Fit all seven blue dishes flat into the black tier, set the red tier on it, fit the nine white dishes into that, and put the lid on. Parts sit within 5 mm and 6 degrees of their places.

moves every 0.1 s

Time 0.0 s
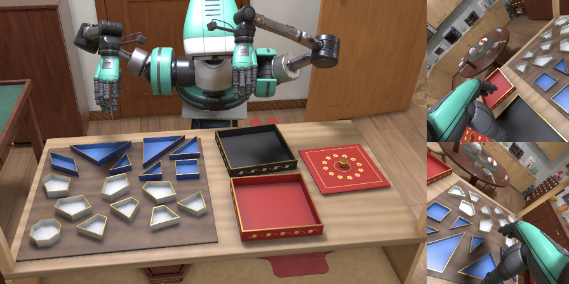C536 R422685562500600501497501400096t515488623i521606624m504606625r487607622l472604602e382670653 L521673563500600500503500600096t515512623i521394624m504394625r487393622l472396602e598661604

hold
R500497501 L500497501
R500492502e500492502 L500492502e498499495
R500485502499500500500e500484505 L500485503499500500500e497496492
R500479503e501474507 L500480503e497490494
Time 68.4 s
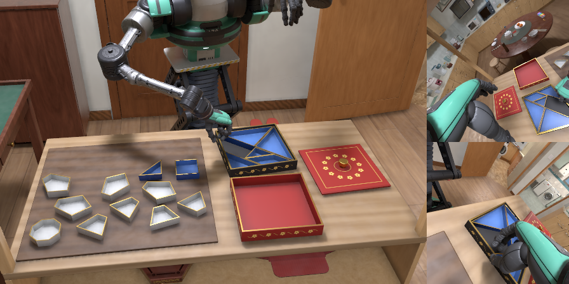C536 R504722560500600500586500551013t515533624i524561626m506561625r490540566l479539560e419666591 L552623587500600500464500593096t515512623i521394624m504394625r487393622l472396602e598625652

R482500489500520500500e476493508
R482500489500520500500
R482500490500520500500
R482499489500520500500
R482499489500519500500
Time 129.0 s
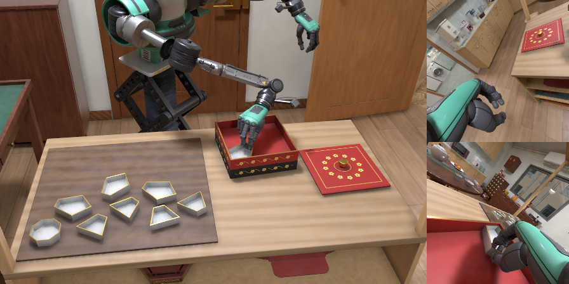C536 R532725555477591467447460426005t514536624i524555625m505556625r490543556l478542551e477661595 L594687668500600500422500562013t515467624i524440625m507439625r490460566l478461560e550658763

Ri500507500m500504500r500499504l501498503
Rt500498500m501503500r500498507l500499503
Rm501502500l501499505
R500498500i499500500r500500503
R500490500r500500502l501499504
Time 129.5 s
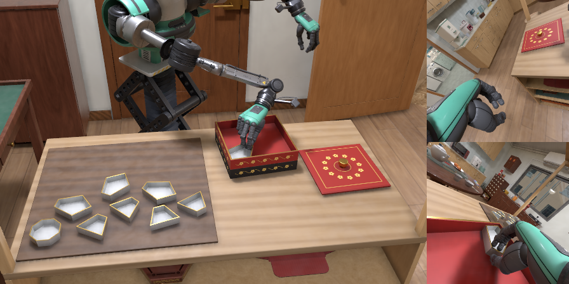C536 R532725555477591467447460425013t514533624i524561625m506561625r490541563l479540557e477661595 L594687668500600500422500562013t515467624i524440625m507439625r490460566l478461560e550658763

R498481499r500500502l500500502
R490473495500498500500r500500502l500500502
R480472489500494500500r500500502e473472467
R465481480501489500500
R453492473503486499500
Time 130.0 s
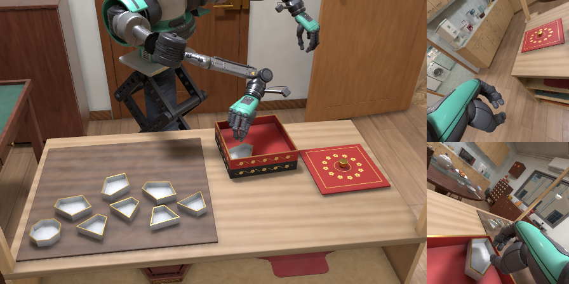C536 R522714549481592465455460420013t514533624i523561625m506561625r490540566l479539560e467650582 L594687668500600500422500562013t515467624i524440625m507439625r490460566l478461560e550658763

R447499470503484499500
R447500471503483499500e431482467
R447500472503484499500e430485476
R448500472504484499500e427488484
R448499471504484500500
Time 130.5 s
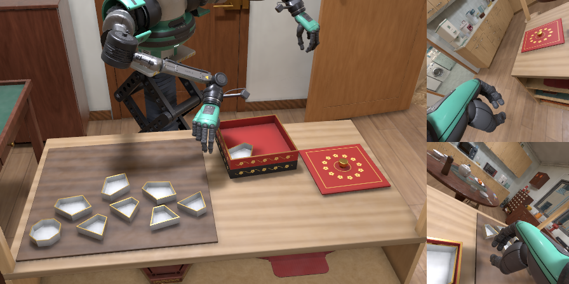C536 R499714535492594466477465409013t514533624i523561625m506561625r490540566l479539560e430642565 L594687668500600500422500563013t515467624i524440625m507439625r490460566l478461560e550658763

R448500471504484500500e420504500
R448500470503484500500e419512508
R447500470502484500500e421513517
R447501470503484500500e425516526
R449497470503483499500
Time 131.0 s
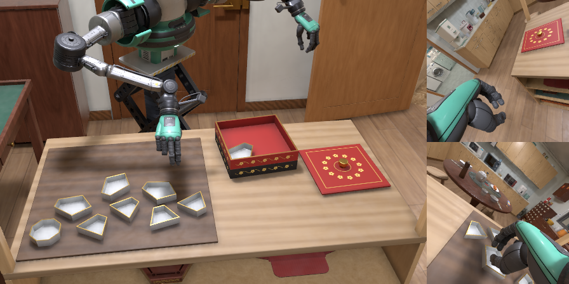C536 R470714518501596472508472404013t514533624i523561625m506561625r490540566l479539560e390647571 L594686668500600500422500563013t515467624i524440625m507439625r490460566l478461560e550658763

R447499469503483500500
R447500470502484500500
R448500469502484501500e463514533
R449500469503484501500
R449501470503483501500
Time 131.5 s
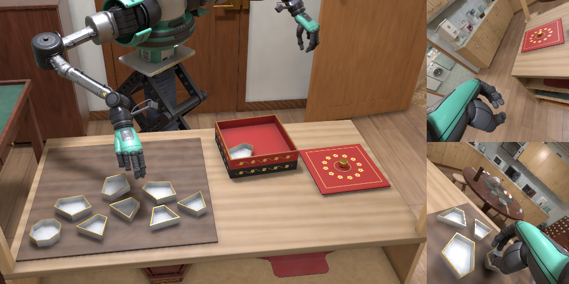C536 R443714503507598480536478409013t514533624i523561625m506561625r490540566l479539560e367653587 L594687668500600500422500562013t515467624i524440625m507439625r490460566l478461560e550658763

R452505472502485501500
R467516480501490501500
R485527489501495501500
R496527496501497501500
R499520499501499501500
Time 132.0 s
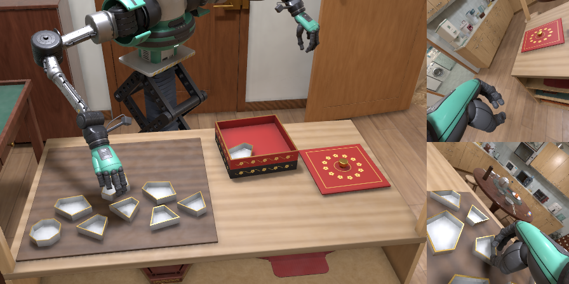C536 R432724496508598484548482414013t514533624i523561625m506561625r490540566l479539560e367652587 L594687668500600500422500562013t515467624i524440625m507439625r490460566l478461560e550658763

R500510501
hold
hold
hold
R502504500
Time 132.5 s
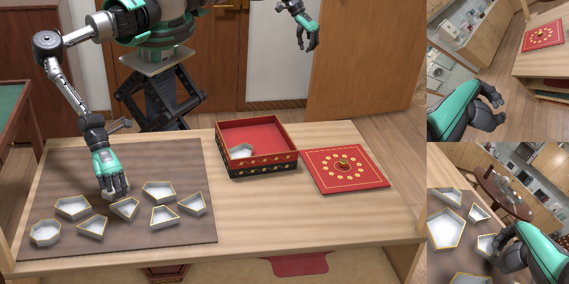C536 R432726496508598484548482414013t514533624i523561625m506561625r490540566l479539560e367652587 L594687668500600500422500562013t515467624i524440625m507439625r490460566l478461560e550658763

R504509500500499500500
R504517500
R503520500
R502518500
R501511500
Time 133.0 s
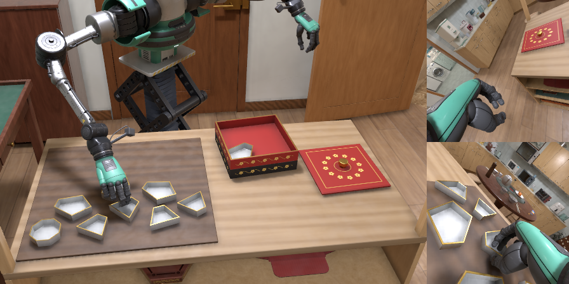C536 R433734496508598484549482415013t514533624i523561625m506561625r490540566l479539560e371651583 L594687668500600500422500562013t515467624i524440625m507439625r490460566l478461560e550658763

R500505500
hold
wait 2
Rt501504500i500496500m500495500
hold
Rt500504500i500495500m500495500
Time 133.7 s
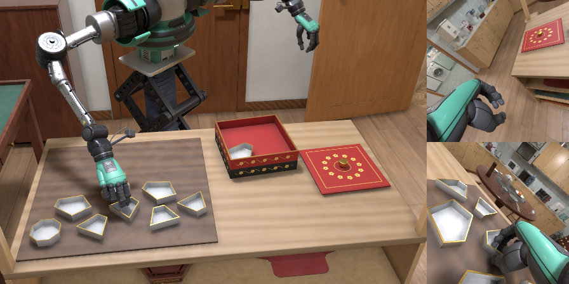C536 R433735496508598484549482415009t515535624i523559625m506558625r490540566l479539560e371651583 L594687668500600500422500562013t515467624i524440625m507439625r490460566l478461560e550658763

Rt500504500i500495500m500495500
Ri500495500m500495500
Rt500504500i500495500m500498500
Rt501506498i499497499m500497498r500500499l500500499
Rt502514495i498495497m499494496r500500497l500500497
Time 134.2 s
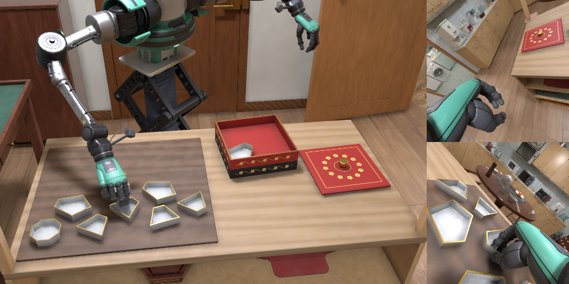C536 R433735496508598484549482415000t515538625i524553626m506553626r490540566l479539560e371651583 L594687668500600500422500562013t515467624i524440625m507439625r490460566l478461560e550658763

Rt502519492i498492496m499491495
Ri498492496r500500497l501501497
Rt502518492i498490496m500490495r500500497
Rt502518493r500500497l501501498
R500495500r500500497l500500498
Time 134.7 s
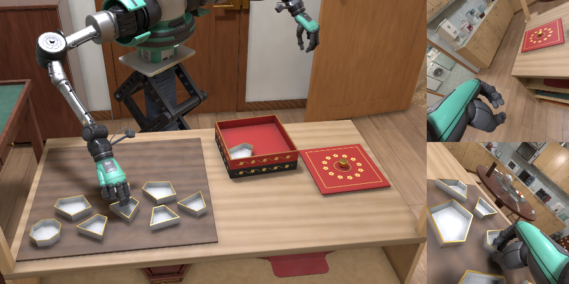C536 R433735496508598484549482415000t515540624i523553625m507553625r490540561l479540555e371651583 L594687668500600500422500562013t515467624i524440625m507439625r490460566l478461560e550658763

R500487500
R500475500r500501497l500500498
R500463501
R504455504
R512453511499502500500r500501498l500501498
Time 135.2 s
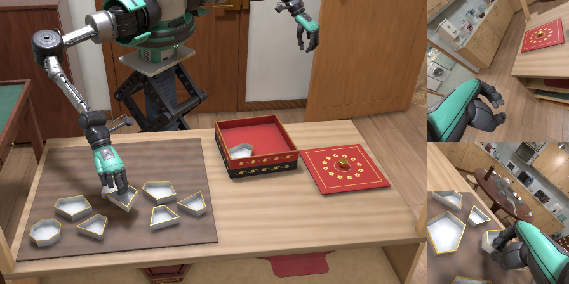C536 R433721496508598484549482415000t516540624i524553625m508552625r490541557l479540553e367651587 L594687668500600500422500562013t515467624i524440625m507439625r490460566l478461560e550658763

R524464520500505500500
R536482530500508500500
R544495536500510500500i498491496r499501500
R547499537500510500500
R547500537501510500500
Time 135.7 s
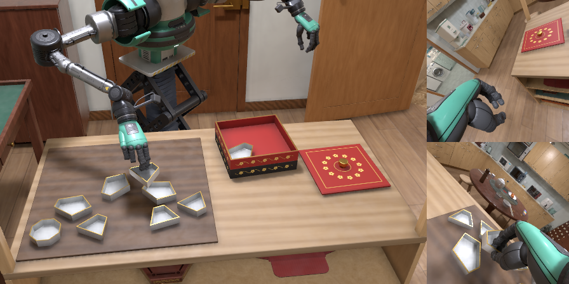C536 R451711511506598482537481409000t516540624i524553625m508552625r490542556l478541551e368650586 L594687668500600500422500562013t515467624i524440625m507439625r490460566l478461560e550658763

R546500538501511500500
R545500539500511500500
R545500538500510500500
R546500538501510500500
R546500538501511500500e554491472
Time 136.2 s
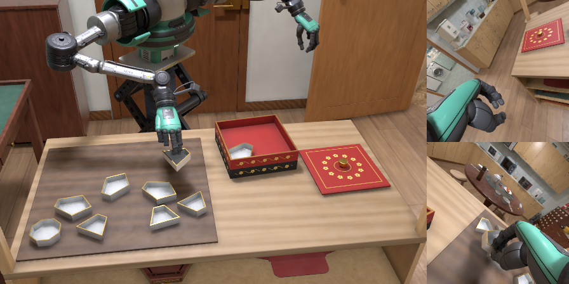C536 R475712531503598481519481404000t516540624i524553625m508552625r490543556l478541551e385648573 L594687668500600500422500562013t515467624i524440625m507439625r490460566l478461560e550658763

R546500537500511500500e560488475
R545498536500511500500 Le500498500
R545500538500510500500
R546499538500510500500
R545501538501510501500
